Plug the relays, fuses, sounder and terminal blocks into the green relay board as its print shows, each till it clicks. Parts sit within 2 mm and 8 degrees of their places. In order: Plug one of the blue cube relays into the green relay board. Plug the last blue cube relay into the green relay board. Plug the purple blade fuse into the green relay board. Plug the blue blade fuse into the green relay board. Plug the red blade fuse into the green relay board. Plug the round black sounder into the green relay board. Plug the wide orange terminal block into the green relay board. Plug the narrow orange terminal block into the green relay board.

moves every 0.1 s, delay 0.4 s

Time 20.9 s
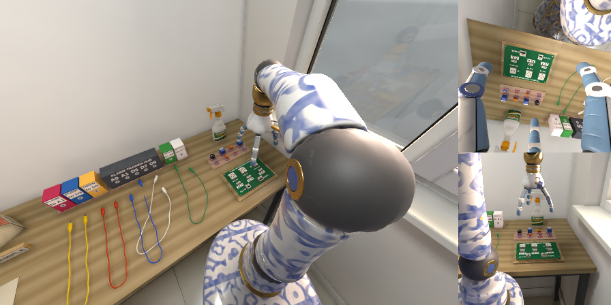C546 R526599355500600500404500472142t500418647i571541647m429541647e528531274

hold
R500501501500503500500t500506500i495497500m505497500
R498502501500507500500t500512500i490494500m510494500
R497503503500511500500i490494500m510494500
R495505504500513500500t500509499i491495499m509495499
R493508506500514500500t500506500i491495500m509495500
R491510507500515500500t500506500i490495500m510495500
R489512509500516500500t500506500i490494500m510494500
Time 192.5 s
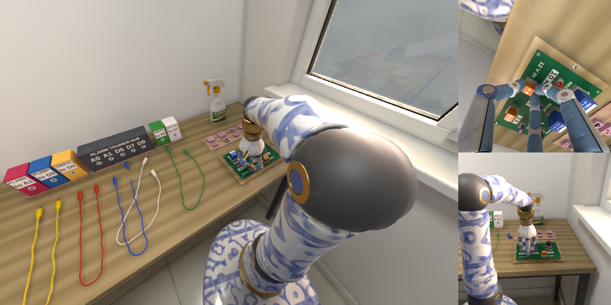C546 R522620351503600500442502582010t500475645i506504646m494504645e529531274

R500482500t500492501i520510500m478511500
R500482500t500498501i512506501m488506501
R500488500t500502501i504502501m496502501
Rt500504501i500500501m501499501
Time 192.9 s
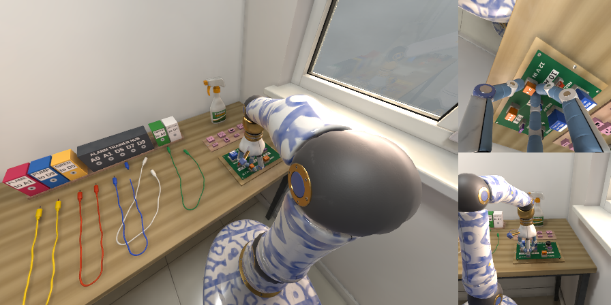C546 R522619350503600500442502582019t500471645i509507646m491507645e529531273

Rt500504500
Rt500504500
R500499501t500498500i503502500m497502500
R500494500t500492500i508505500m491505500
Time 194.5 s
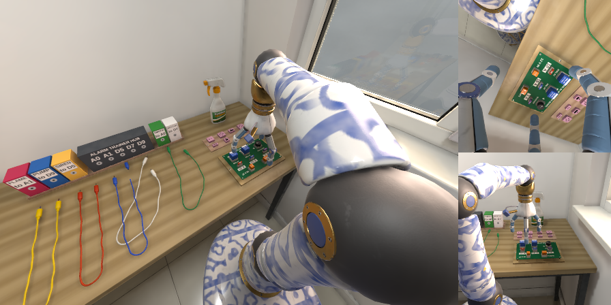C546 R523591345499600501444499583125t500429647i561535647m439535647e530531263

R500500500500500500500
hold
hold
hold
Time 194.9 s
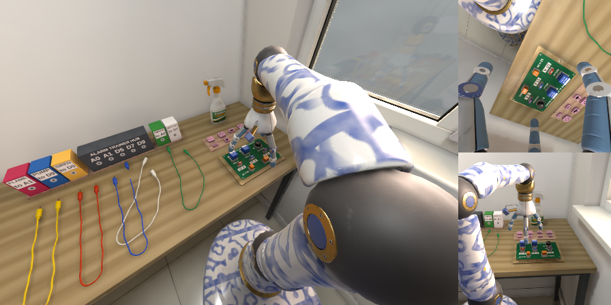C546 R523590344499600500444499583142t500418646i571541646m429541646e530531263

hold
hold
hold
hold
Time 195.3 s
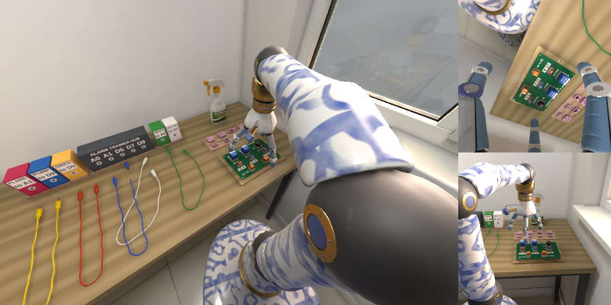C546 R523590344499600501444499583142t500418646i571541646m429541646e530531263

hold
hold
hold
hold
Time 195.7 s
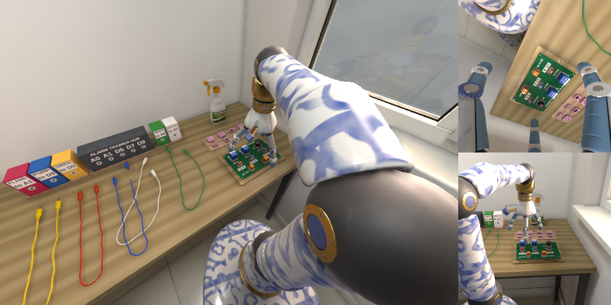C546 R523590344499600500444499583142t500418646i571541646m429541646e530531263

hold
hold
hold
hold
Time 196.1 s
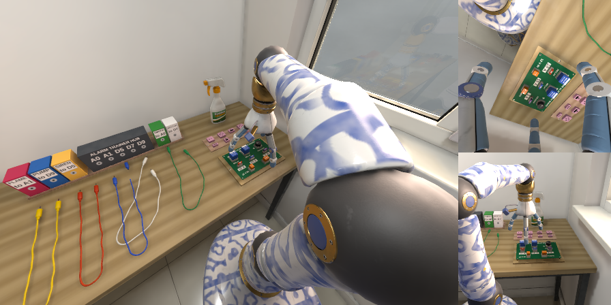C546 R523590344499600500444499583142t500418646i571541646m429541646e530531263

done
